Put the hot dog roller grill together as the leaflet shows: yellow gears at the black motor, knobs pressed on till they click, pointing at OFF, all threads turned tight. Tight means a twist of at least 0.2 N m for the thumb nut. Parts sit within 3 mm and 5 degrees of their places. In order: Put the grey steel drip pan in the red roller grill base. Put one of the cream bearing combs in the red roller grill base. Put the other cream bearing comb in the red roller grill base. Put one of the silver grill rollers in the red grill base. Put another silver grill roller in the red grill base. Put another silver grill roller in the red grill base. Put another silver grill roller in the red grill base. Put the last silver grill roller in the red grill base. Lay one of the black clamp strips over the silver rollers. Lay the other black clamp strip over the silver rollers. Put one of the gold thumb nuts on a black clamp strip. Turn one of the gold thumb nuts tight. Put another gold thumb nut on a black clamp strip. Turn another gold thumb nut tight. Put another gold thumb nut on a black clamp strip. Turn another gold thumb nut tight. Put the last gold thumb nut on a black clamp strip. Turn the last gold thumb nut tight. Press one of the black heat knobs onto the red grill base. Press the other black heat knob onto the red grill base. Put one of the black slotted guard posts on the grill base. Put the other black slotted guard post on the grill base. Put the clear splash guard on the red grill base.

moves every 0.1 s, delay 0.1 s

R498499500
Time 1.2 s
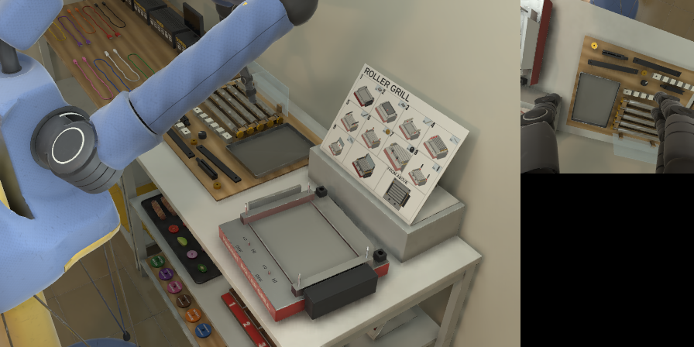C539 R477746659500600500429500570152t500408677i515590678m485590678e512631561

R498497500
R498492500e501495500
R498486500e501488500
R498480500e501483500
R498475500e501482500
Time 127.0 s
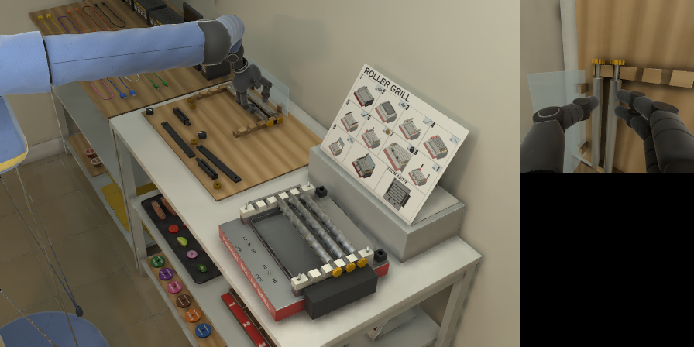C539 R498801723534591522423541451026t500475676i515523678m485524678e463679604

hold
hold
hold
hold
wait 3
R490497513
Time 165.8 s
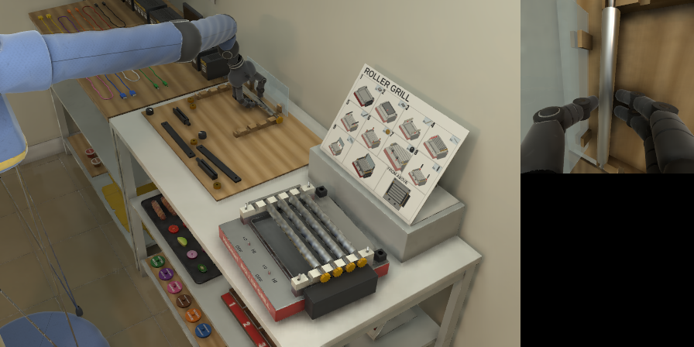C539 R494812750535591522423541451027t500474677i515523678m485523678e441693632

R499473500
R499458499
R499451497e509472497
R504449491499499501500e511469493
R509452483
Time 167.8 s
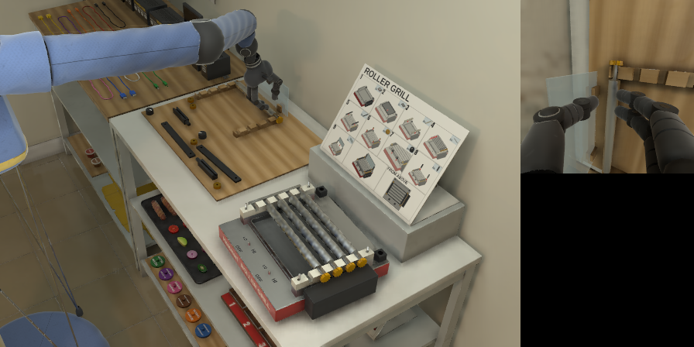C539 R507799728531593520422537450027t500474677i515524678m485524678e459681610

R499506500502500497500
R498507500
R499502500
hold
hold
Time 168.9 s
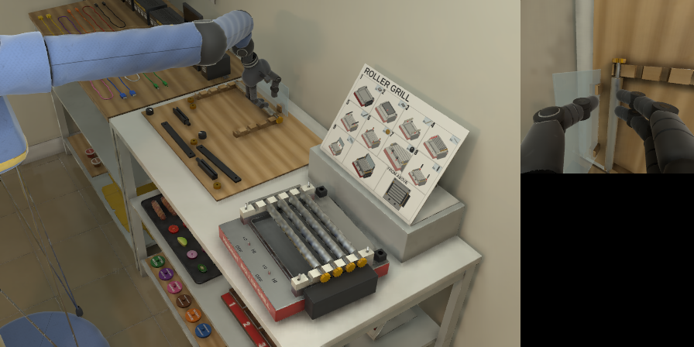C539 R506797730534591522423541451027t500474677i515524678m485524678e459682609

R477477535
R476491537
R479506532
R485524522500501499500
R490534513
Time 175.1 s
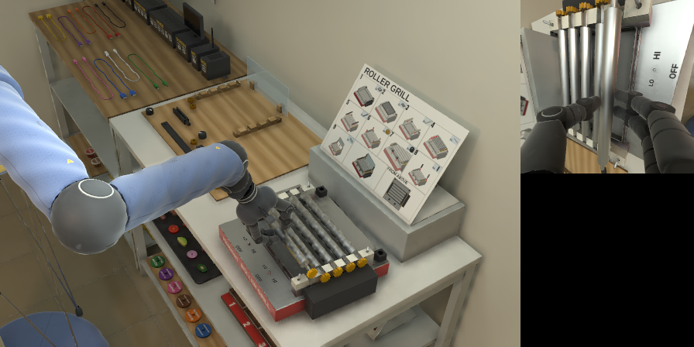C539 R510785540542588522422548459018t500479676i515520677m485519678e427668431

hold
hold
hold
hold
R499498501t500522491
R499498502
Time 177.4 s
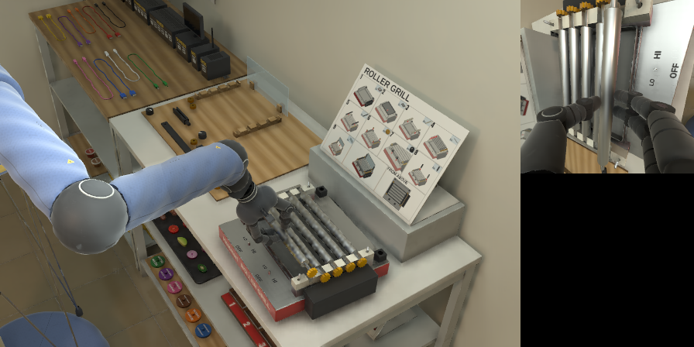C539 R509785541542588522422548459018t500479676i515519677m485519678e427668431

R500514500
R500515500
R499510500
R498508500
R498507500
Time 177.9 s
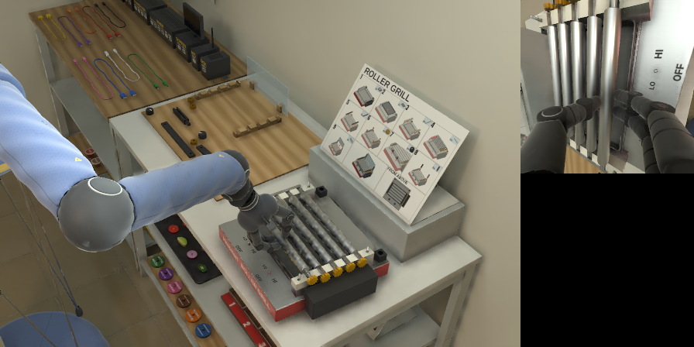C539 R510793540542588522422548459018t500479676i515519677m485519678e430668433

R498503501
hold
hold
hold
R497498499t500511496i500490496m500490496
R496496499t500501500i500499500m500499500
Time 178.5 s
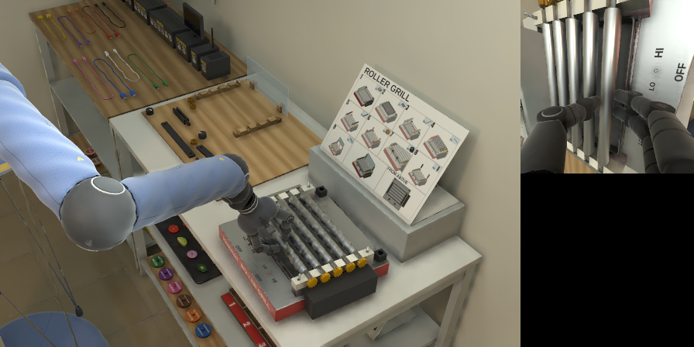C539 R510794540542588522422548459018t500479676i515520677m485519678e430668434

R497486499t500499500i500502500m500502500
R497475500t500498499i500503500m500503500
R498473500
R499478500499500500500t500497500i500503500m500503500
R499487501
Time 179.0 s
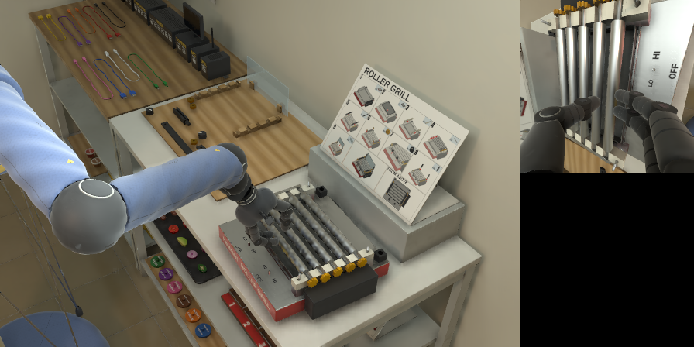C539 R509785540543588522423548459024t500476676i515522678m485522678e427667431

hold
hold
hold
Rt500499501i500501501m500501501
Rt500490504i500510503m500510503
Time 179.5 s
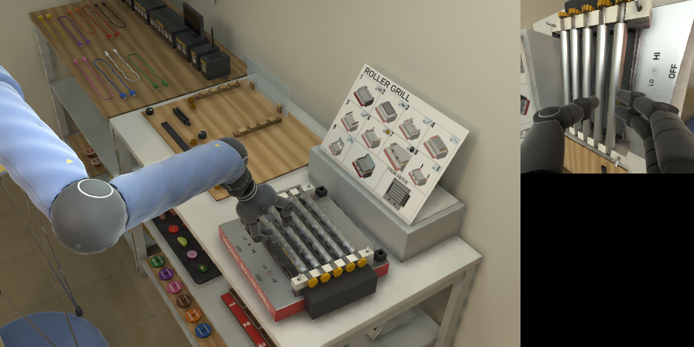C539 R509784540542588521422547458026t500475676i515524678m485524678e427667431

Rt500469507i500530506m500527505
Rt500450504i500552503m500550503
Rt500448498i500554498m500552499
Rt500464494i500535495m500537496
Rt500481495i500520495m500522495
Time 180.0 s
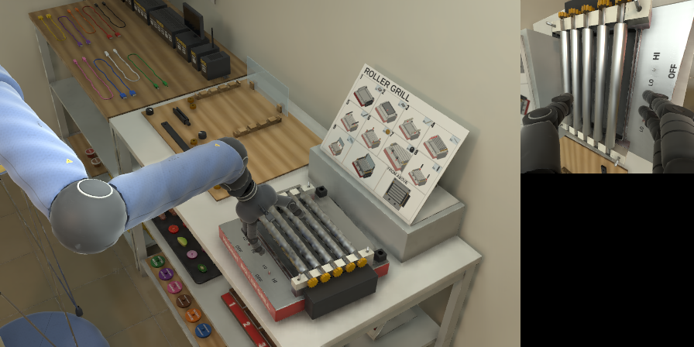C539 R509784540542588521422547458142t500417680i515582681m485580681e427667431

Rt500489496i500508497
R499498500
R498496501t500502499i500497499m500498499
R495486507t500513500i500488500m500489499
R490477516499500501500i500488500
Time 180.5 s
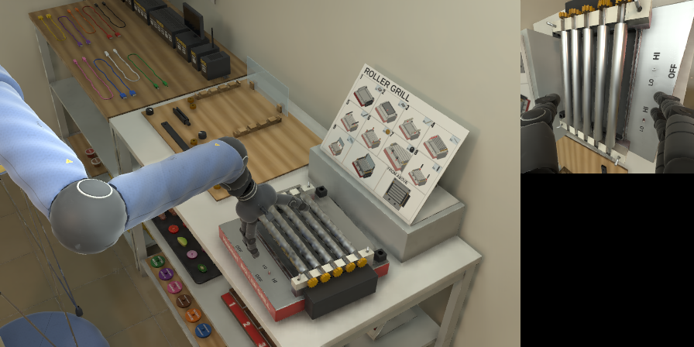C539 R509782541542588522423548458150t500413677i515585678m485585679e427667431

R481478532498500503500t500511500i500489500m500490500
R474485547497499504500t500508500i500489500m500489500
R470493555497499505500t500506500i500489500m500488500e542497539
R468500558497499506500t500506500i500489500m500489500e546494546
R468503557497499506500t500506500i500489500m500489500
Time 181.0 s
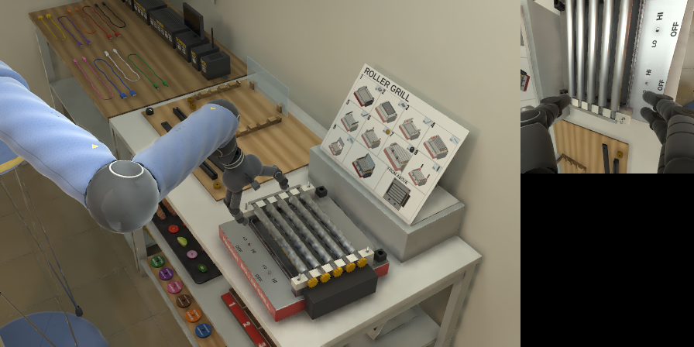C539 R496776565536591519420540456117t500427677i515567678m485567678e444666448

R467507556496500505500t500507500i500489500m500488500
R467508556497500505500t500508500i500489500m500489500
R467510556497499506500t500508500i500489500m500489500e539499563
R468511555497499506500t500509499i500488497m500488498e535499566
R468512555497499505500t500509500i500488493m500488494e531501568
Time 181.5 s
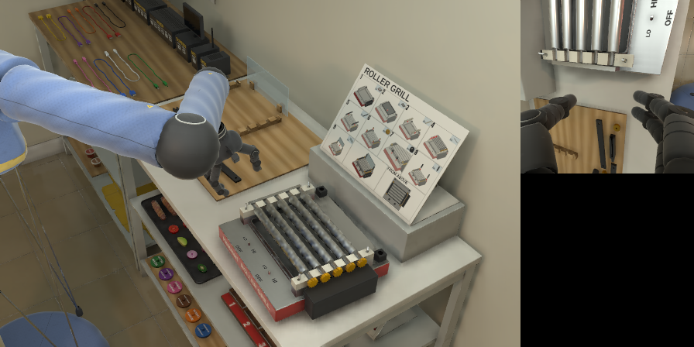C539 R479782595527595513417530453089t500438677i515550678m485551678e467664482

R468513555497499505500t500509500i500488487m500488488e527505568
R468513555497499505500t500509500i500488485m500487484e523506569
R468514555497499506500t500509498i500489489m500489488e518509568
R468514554498499506500t500512490i500491494m500490493e512510566
R468515554498499505500t500512486i500498498m500498498e508511567
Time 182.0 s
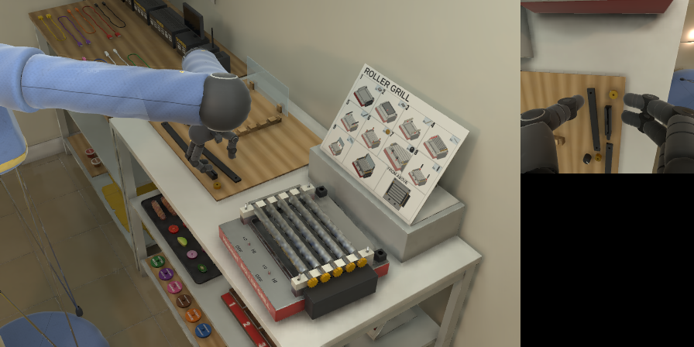C539 R462790624517598508415519450055t500454674i515531661m485531661e478667522

R468516554498499505500t500512485i500497500m500496500e505512565
R469516554498499505500t500510490i500498500m500498500
R469517553498499505500t500508495
R469516554498499505500t500501502i500498499m500498499
R469516553498499505500t500500503i500494498m500494498
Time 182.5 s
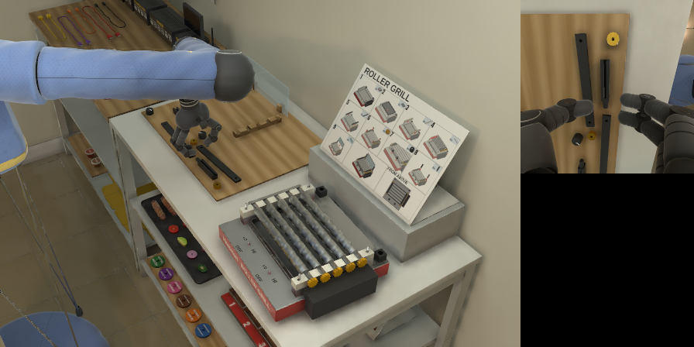C539 R445800654508600504415508448037t500469659i515528660m485528660e477675559

R470517550498499505500t500499500i500499500m500499500e488517557
R473515547498500504500t500504498m500501501e487515551
R478512537499500503500e488512540
R484508525500499502500
R491503513i500501500
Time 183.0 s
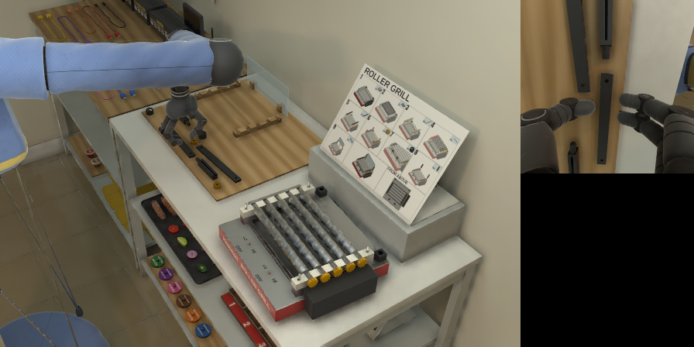C539 R433808675500600500415500447033t500471659i515526660m485527660e471682584

hold
hold
hold
hold
hold
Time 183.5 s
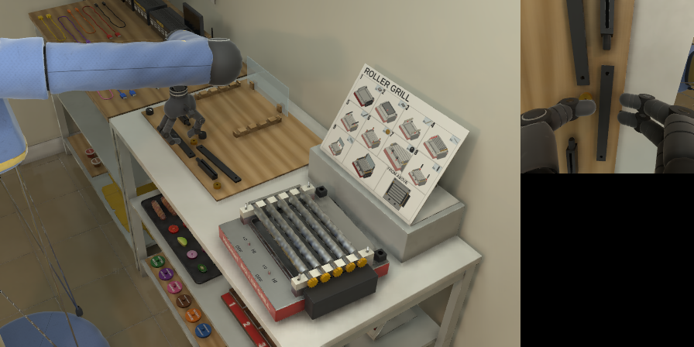C539 R432808676500600500415500447033t500471659i515527660m485527660e470683585

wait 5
R499499500
hold
hold
hold
R491505515
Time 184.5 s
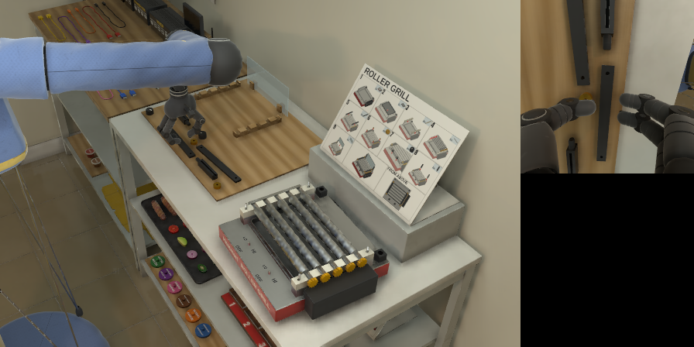C539 R432808676500600500415500447033t500471659i515527660m485527660e470683585

R483511529499501500500
R481515531
R485516525
R492517513
R497515503
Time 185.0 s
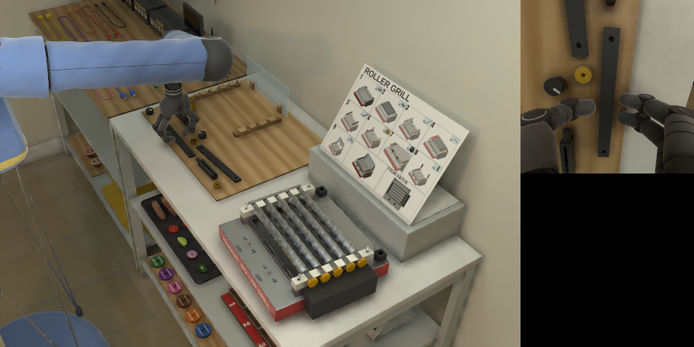C539 R425817689500600499415499448033t500471659i515527660m485527660e464690599

R499508499
R499502500
R499501500500500500500
hold
hold
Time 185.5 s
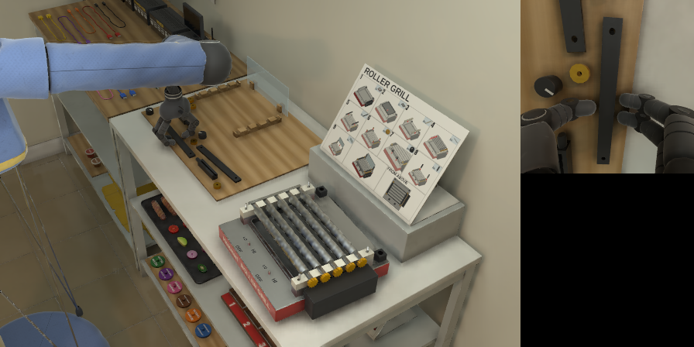C539 R425819689500600499415500448033t500472658i515527660m485527660e463691599

Rt500505500i500495500m500495500
hold
Rm500495500
Rt500503500i500495500m500495500
Rm500495500
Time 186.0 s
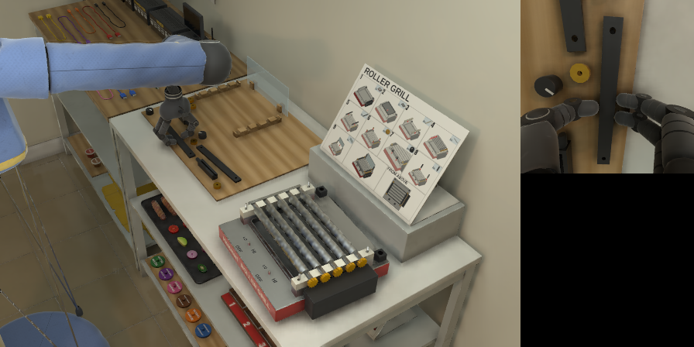C539 R426819689500600499415500448023t500476658i515522660m485522660e463691599

Rt500502500i500496500
Rt500498500i500500501m500501500
Rt500501499i500499499m500499499
Rt500503499i500498499m500497499
Rt500505498i500497498m500496498
R499497500
R499492500t500505499i500495499m500495499
R499481499
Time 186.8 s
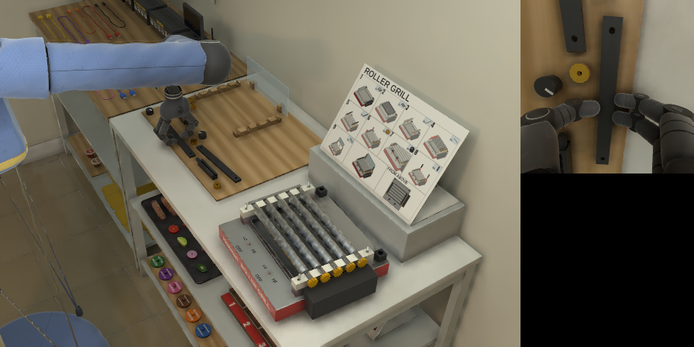C539 R426818689500600499415500448019t500478658i515519659m485519659e464691599

R500468497500501500500t500505498
R505458488500503500500t500506498i500495499m500495499e510474487
R512455475499506500500
R519457463498510499500t500507497
R524464453498513499500m500495498
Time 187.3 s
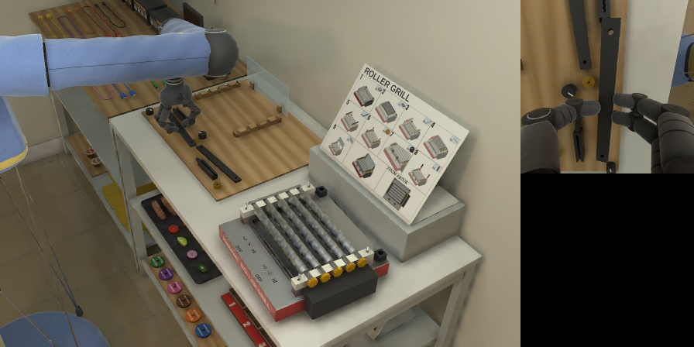C539 R431798679501600499410500456017t500478659i515517660m485517660e470678587

R528472448498514499500
R530478445497514499500e514486447
R529482445497515499500e511475451
R529486446498515499500e509470450
R529488445498515499500
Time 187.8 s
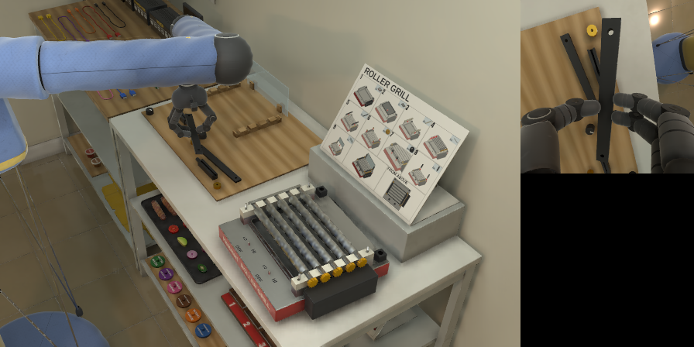C539 R447787650503600496402502481017t500478659i515517660m485517660e478665558

R529490443497515499500
R531491443498515498500
R531493443498515498500
R530494442498516498500
R530495443498516498500
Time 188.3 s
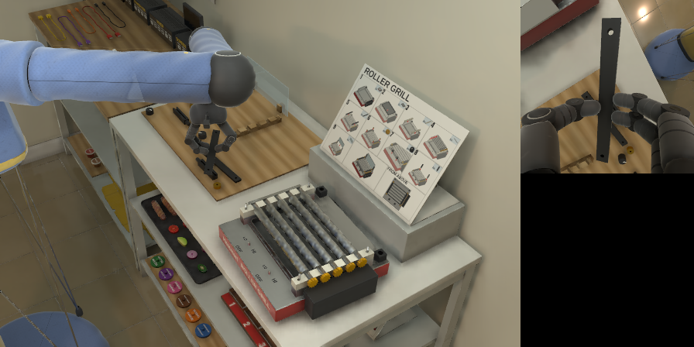C539 R464783619504600493401504510017t500478659i515517660m485517660e478663525

R530496443498515497500
R530496443498515497500
R530497442498515497500
R531498442498515497500
R531498443498516497500
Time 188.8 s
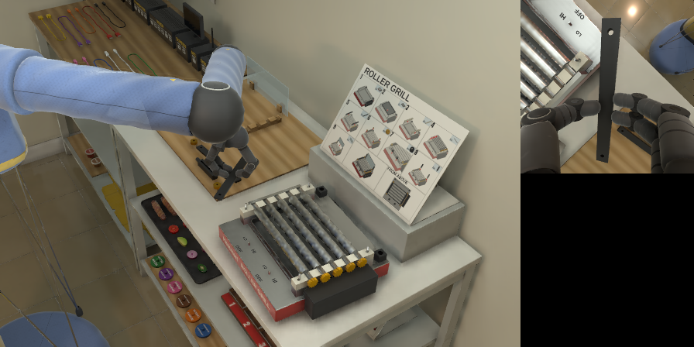C539 R482782587506599489408509538017t500478659i515517660m485517660e472664495

R530499443499516497500
R530500443499515497500
R530500442499515496500
R530500443499515496500
R530500443499515496500
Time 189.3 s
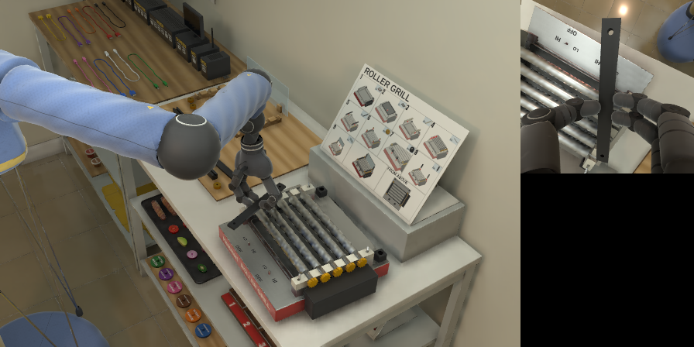C539 R499783556507599487423514563017t500478659i515517660m485517660e461666471

R530501443498515496500
R530501442499515496500
R530502443499515496500
R529502445499515496500
R525502453499513496500
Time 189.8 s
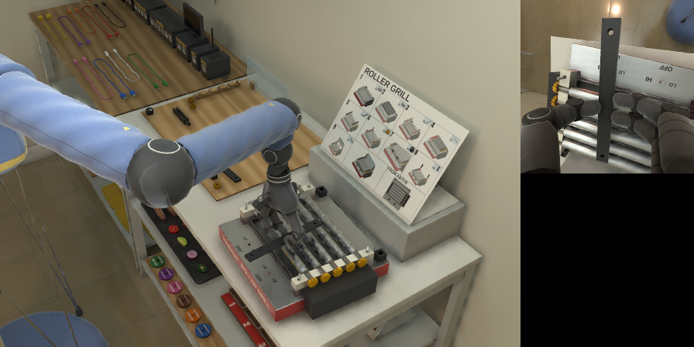C539 R517785525508598483445519582017t500478659i515517660m485517660e451667456

R518501465499509496500
R511500478499506497500
R504498491
Re502488503
Re503488503
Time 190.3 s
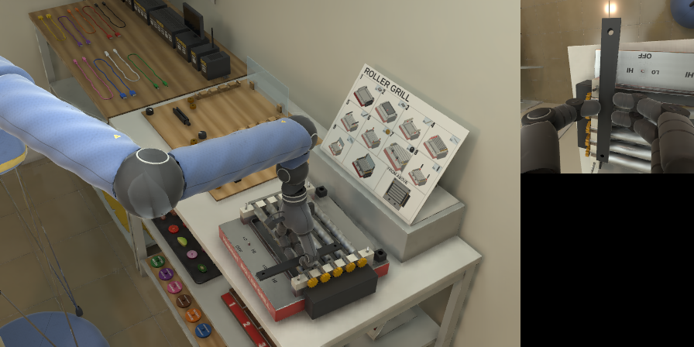C539 R523786513510598482454521587017t500478659i515517660m485517660e448667452

hold
Re503488503
Re503488503
Rt500507495e503488503
hold
R498498502
Re503488504
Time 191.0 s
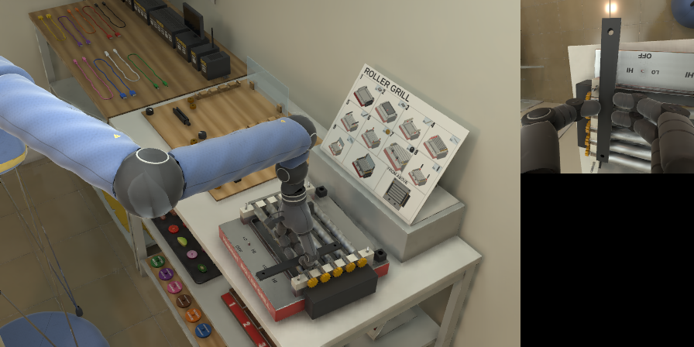C539 R523786514510598481454521586017t500478659i515518660m485517660e448668452

Re503488503
hold
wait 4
R512498502
R527499504501500500500
R534500506
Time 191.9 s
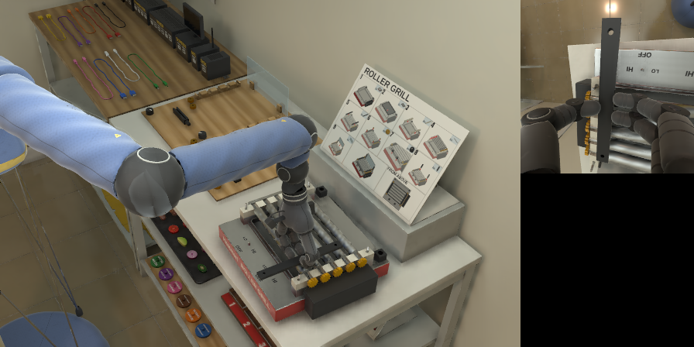C539 R527786515510598482454521586017t500478659i515518660m485517660e451668456

R534500505
R532499504
R527498504501500499500
R517499502
R507500501
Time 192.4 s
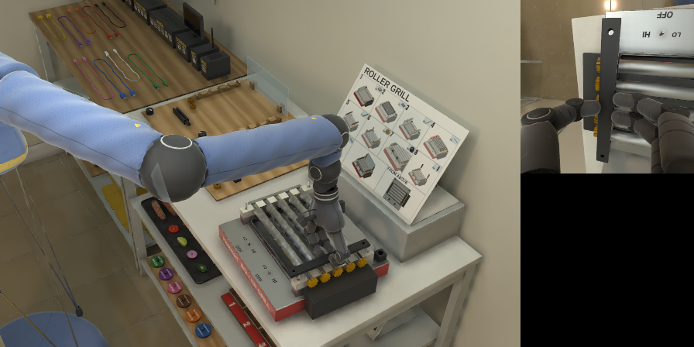C539 R544787517509598483454519587017t500478659i515518660m485517660e458669466

R501500500
hold
hold
hold
hold
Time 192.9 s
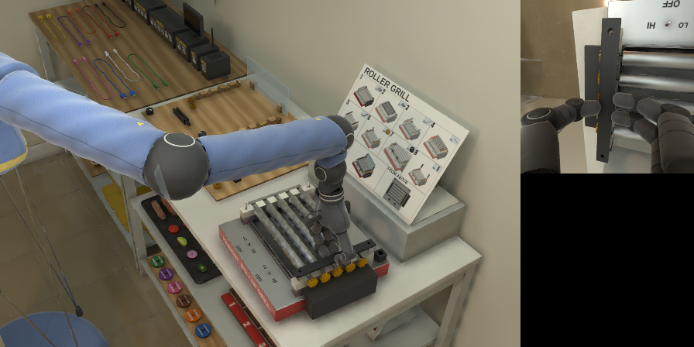C539 R546788517510598483454519587017t500478659i515518660m485517660e458669466

hold
hold
hold
hold
hold
R498497500
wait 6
R499499500
R499501500
R499502500
R498502501
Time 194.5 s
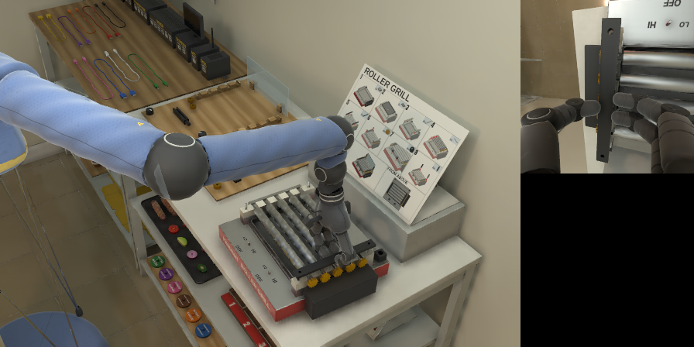C539 R546788517510598483454519587017t500478659i515518660m485517660e458670466

R498502501
R498503500
hold
hold
hold
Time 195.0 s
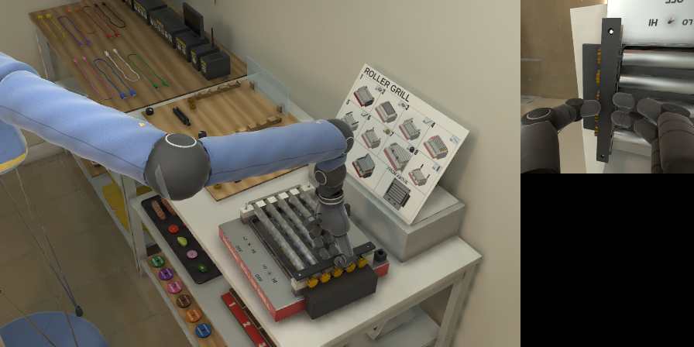C539 R546790517510598483454519587017t500478659i515518660m485518660e458670467

hold
hold
R498504500
R498510500
R499508500
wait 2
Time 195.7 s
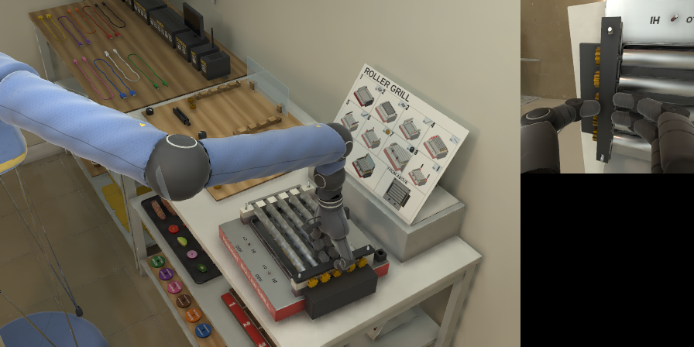C539 R546793517510598483454519587017t500478658i515517660m485518660e458671467

hold
Rt500504498i500498499m500498499
R498498500t500499500i500499500m500499500
Rt500498500i500501500m500501500
Rt500497500i500503500m500503500
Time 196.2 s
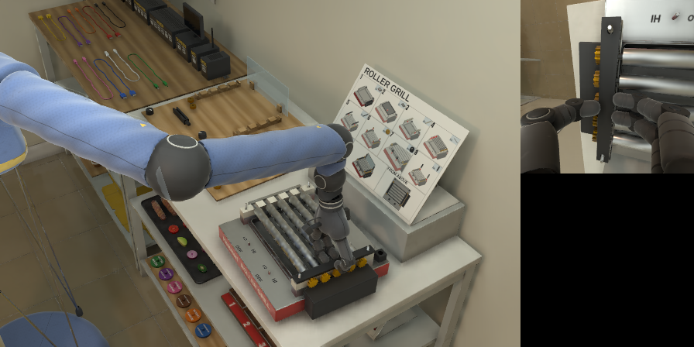C539 R546793517510598483454519587018t500478658i515518660m485518660e458671467

Rt500496500i500505500m500505500
Rt500493500i500509500m500510500
Rt500496500i500510500m500510500
Ri500509500m500510501
Ri500507500m500507501
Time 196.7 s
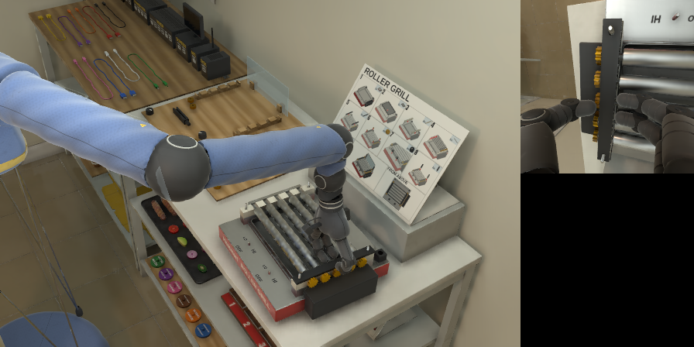C539 R546793517510598483454519587032t500471658i515526660m485526659e458671467

Rm500506501
R498491501e502496503
R497475503500499500500i500501501m500503502
R492464512501499500500i500497501m500498501
R483464524501499501500m500496500
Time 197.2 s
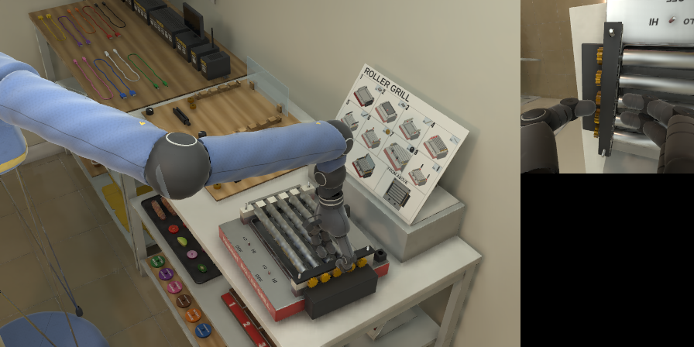C539 R545787518510598484454519587038t500471658i515531660m485532660e457668465

R475471536502499502500i500496500
R469481547503499503500
R465490553503499504500e509499515
R464496555503498504500m500499500e512498519
R464500556504498504500
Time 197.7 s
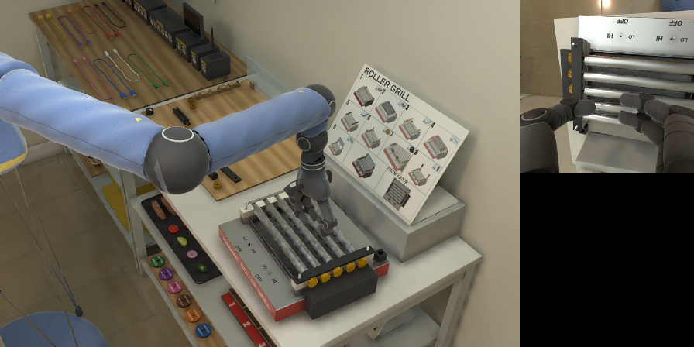C539 R530776540507599489451513586034t500471658i515527660m485528660e460666470

R464503556504498503500e512501521
R464505556504498503500e515490525
R463507556504498504500e515479530
R463508555504498504500e515485531
R464509554504498503500e513499528
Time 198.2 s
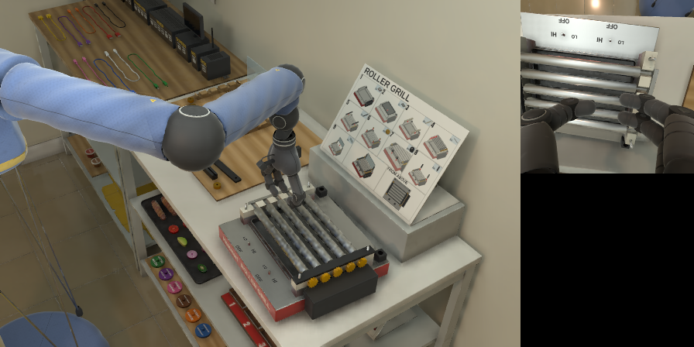C539 R511780570502600495447505585034t500471658i515527660m485528660e467660484

R464511554505498503500e512505528
R464512554505498503500
R464512555505498503500
R463515554504498503500e511513534
R464513555505499503500e511512535
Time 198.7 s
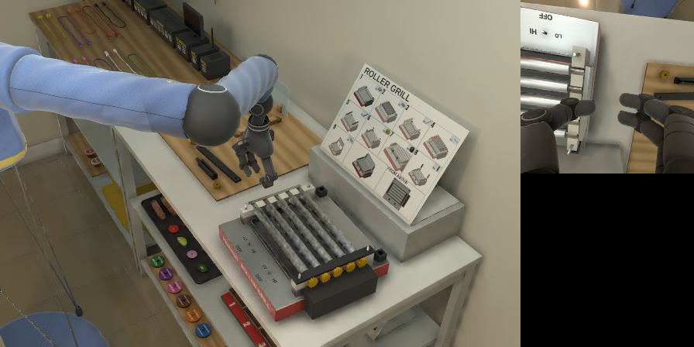C539 R492786599497600502444497583034t500471658i515527660m485528660e474664502

R464513554505499503500e509512535
R464513553505498503500
R464515553504498502500
R464516553504498502500e506517540
R465516553505498502500e504517539
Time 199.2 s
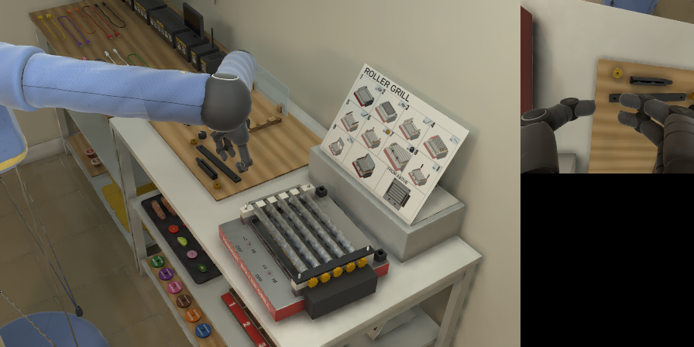C539 R474795628493599508442489581034t500471658i515527660m485528660e478670524

R466516551505498503500e502520537
R467515550505498502500e501517538
R471515542504499502500e499522531
R478509532503499501500e498522520
R487506518
